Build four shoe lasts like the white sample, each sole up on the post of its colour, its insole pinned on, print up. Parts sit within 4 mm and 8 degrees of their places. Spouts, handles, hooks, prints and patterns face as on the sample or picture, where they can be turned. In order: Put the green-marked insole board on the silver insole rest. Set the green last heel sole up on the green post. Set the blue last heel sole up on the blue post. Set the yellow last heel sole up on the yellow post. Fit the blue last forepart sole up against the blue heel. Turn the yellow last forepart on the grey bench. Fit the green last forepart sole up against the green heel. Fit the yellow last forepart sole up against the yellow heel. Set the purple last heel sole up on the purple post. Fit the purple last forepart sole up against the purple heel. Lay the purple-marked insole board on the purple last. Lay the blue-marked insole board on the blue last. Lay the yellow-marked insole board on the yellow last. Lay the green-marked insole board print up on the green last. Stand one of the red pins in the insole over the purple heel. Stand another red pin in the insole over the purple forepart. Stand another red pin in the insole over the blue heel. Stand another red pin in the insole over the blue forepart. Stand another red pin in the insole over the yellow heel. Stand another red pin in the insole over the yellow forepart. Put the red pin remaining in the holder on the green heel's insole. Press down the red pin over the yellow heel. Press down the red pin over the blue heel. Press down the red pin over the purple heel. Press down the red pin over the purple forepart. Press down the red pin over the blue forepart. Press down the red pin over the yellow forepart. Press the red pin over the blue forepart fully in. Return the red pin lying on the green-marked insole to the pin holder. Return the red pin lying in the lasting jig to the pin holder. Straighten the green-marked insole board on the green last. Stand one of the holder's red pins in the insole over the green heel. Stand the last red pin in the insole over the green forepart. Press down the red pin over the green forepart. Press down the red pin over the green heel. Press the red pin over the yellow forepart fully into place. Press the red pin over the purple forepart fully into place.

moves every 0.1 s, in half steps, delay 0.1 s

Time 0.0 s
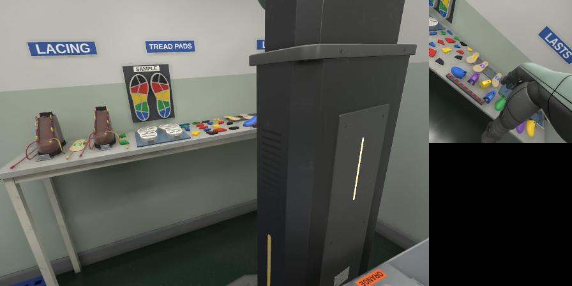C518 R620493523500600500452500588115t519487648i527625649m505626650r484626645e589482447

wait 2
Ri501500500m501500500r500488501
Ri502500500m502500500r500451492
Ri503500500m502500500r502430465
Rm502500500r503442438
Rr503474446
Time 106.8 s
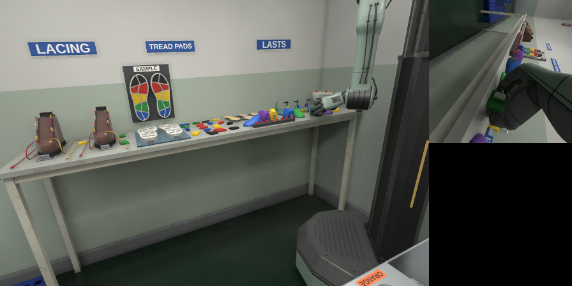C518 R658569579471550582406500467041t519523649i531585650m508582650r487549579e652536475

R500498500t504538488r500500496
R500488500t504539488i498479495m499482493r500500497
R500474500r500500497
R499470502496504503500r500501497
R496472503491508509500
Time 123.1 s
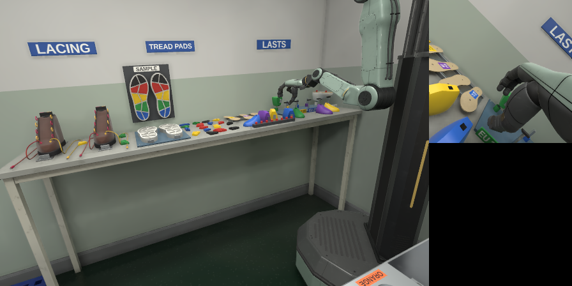C518 R611546589481584551450447569063t519515648i530597650m508597650r487548579e657534460

R500508462504456466500
R500510462504454466500
R500512462504452466500
R501514460505452464500
R501514460503452463500
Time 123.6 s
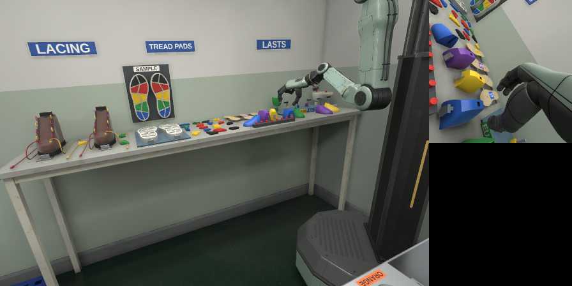C518 R611549577487586549411468533063t519515648i530597650m508597650r487548579e656535462

R501512460503454463500
R500512462505454464500
R499514463503456468500
R499516468501464471500
R501514476500474478500
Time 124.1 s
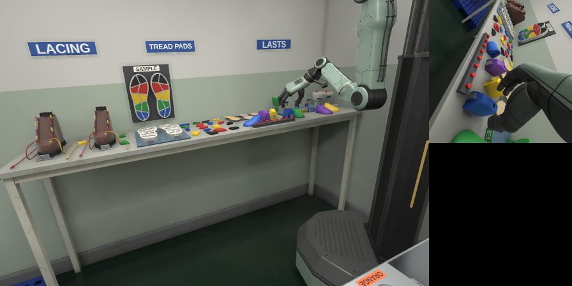C518 R611552566493586550401499489063t519515648i530597650m508597650r487548579e655535468

R501510485500484487500
R499506493501492494500
hold
R502502501498500499500
R502500501
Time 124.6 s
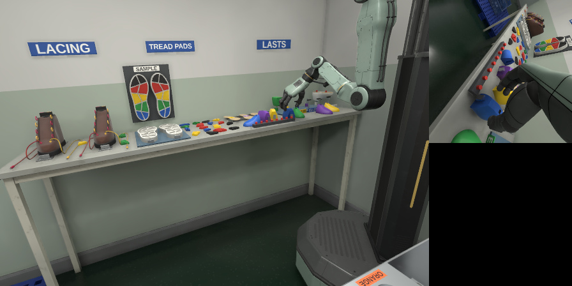C518 R611555563496586551404511475063t519515648i530597650m508597650r487548579e656535469

hold
R500500500
R499512502
R499524506
R500536509
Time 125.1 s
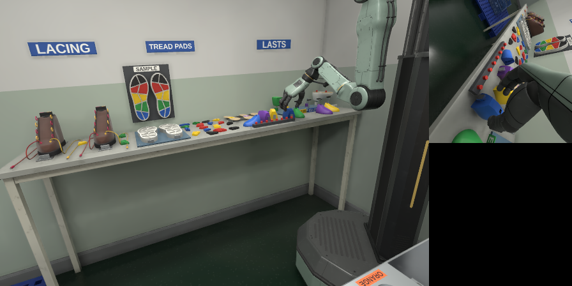C518 R611556563497587550404511475063t519515648i530597650m508597650r487548579e656535469

R501542512
R501542512
R500536509t500502500i500499500m500499500
R500524504t500505500i500496500m500495500
R501512503t500505500i500495500
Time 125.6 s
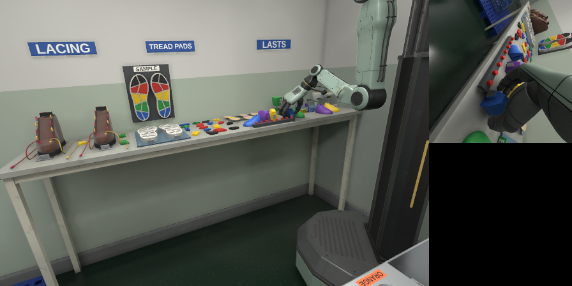C518 R611566566497587550404511475063t519515648i530597650m508597650r487548579e656535468

R499506502t500505500i500495500m500495500
Rt500504500i500496500m500495500
Rt500503500i500496500m500495500
Rt500503500i500496500m500495500
Rt500503500i500496500m500495500
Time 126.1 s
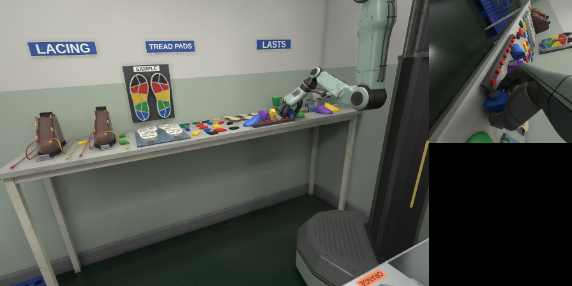C518 R611568566497587550404511475048t520522648i530590650m508589650r487548579e656535468

Rt500499500i500502500m500495500
Rt500504500i500499500m500498499
Rt501519497i499492499m500493497r500500498
Rt503533492i499484497m500487495r500500496
Rt503538489i499482496m500483494
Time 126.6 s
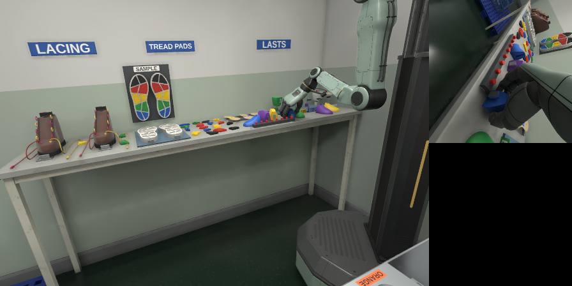C518 R611568566497587550404511475044t520523649i530588650m508585650r487548579e656535468

R500498500t503536489r500500496
R500488500t503537488i498480495m499481493r500500497
R500474500r500500497
R504468502497504505500r500501497
R511466506492508511500
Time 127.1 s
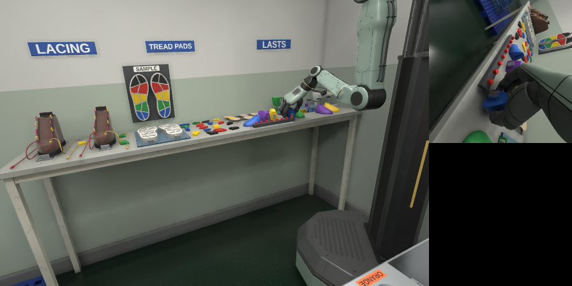C518 R611565566497587550404511475042t520525648i531588650m508585649r487548573e656535469

R518468509484516521500r500501497
R527470514480524530500
R532472517476528537500r500501498
R534470518472530540500
R535470519472530540500r500502499
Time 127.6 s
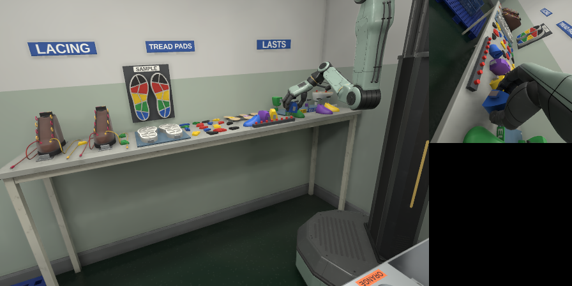C518 R616557568483591538401485493042t520526648i531588650m508585649r487550569e654536473

R535472519472532540500
R535474516472532540500
R535476516472530540500
R535480516472530540500
R535484516473532538500
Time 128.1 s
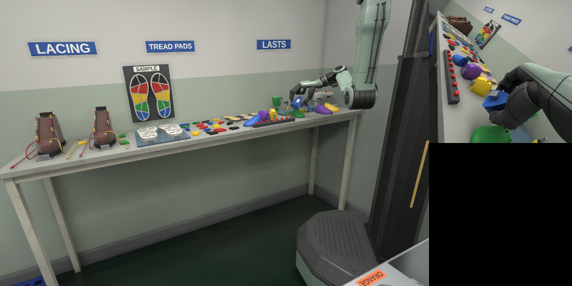C518 R624549572456587522418451529042t520525648i531588650m508585649r487552568e654536476

R535490516472532540500
R534496513472532540500
R534498513472532540500
R534500513472530540500
R534502513472530540500
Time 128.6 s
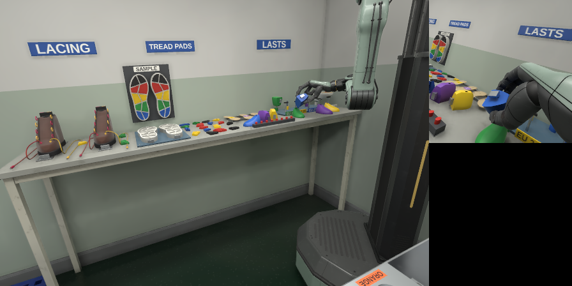C518 R632546576433572518450438561042t520525648i531588650m508585649r487552568e652536474

R532502512471532539500
R533508510471532539500
R531516510473532538500
R530524511473532538500
R528530510472532540500
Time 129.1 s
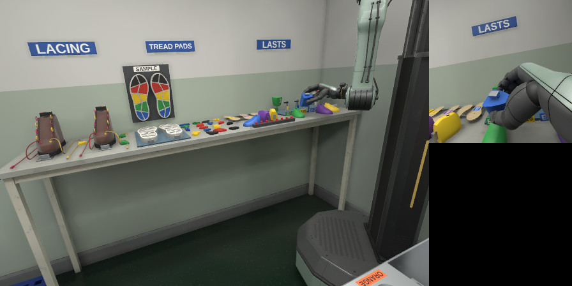C518 R641546580415547524496448586042t519525648i531588650m508585649r487552568e648535468

R529530509472532540500
R529530509473530538500
R523526508476526533500
R517522507480522526500
R512520504487514516500t505537488m499481494
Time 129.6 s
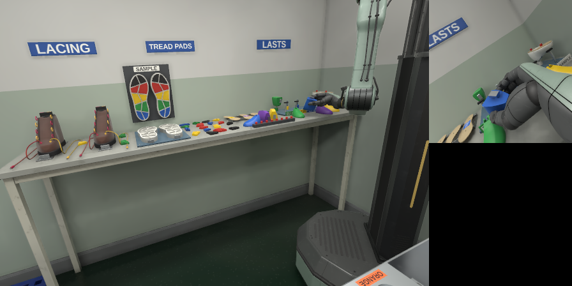C518 R650553584412520542539481590042t519525648i531588650m508585649r487552568e644534462

R504522500494506508500
R502516501
R499506502500502500500
hold
hold
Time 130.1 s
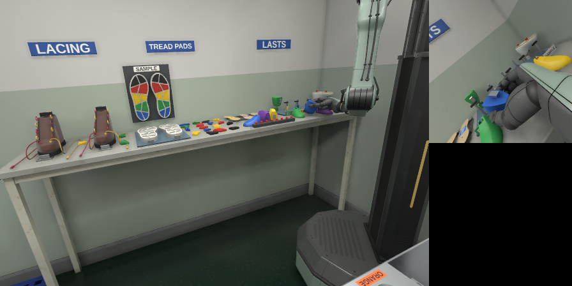C518 R651558585413516547546490588042t520525648i531588650m508585650r487552568e643534461

R500504500
R500508500498500499500
R502510501
R500510500498500499500t503528493i499485497m499486496
R500508500t501510498i500495499m500495498
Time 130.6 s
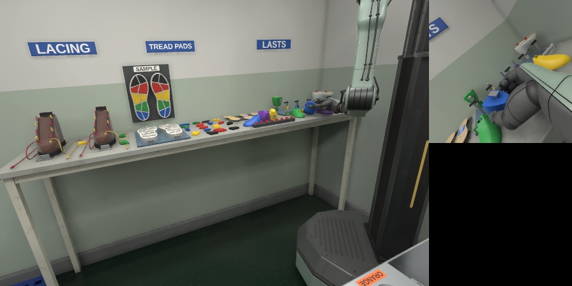C518 R651559585414516547547491588042t520525648i531588650m508585650r487552568e643534461

R500506500t500499500i500501500m501500500
Rm500501500
Ri500501500
Rt500500499i500501500m500501500
Rt500498500i500503500m500503500
